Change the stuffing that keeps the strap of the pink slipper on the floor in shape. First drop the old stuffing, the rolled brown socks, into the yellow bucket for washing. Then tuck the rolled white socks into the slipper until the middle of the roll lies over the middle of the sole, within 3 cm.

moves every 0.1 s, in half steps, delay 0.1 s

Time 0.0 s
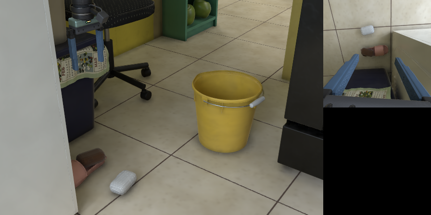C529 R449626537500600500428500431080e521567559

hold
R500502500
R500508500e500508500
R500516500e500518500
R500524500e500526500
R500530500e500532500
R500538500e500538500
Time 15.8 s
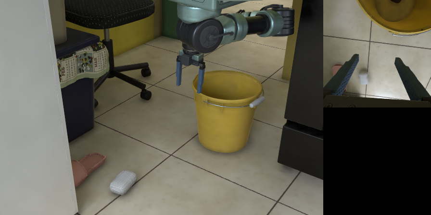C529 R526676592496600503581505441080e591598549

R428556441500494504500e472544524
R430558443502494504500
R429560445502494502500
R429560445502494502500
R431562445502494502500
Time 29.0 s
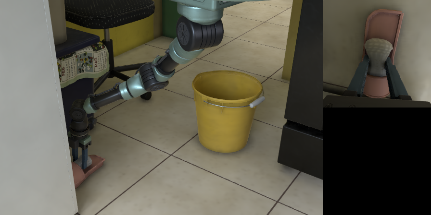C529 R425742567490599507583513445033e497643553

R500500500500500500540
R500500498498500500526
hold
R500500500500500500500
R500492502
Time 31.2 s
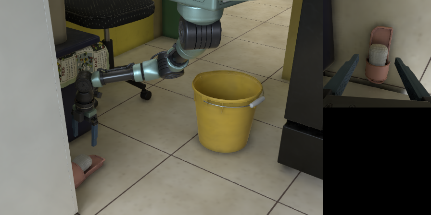C529 R431718573490599507583512445080e511638564

done
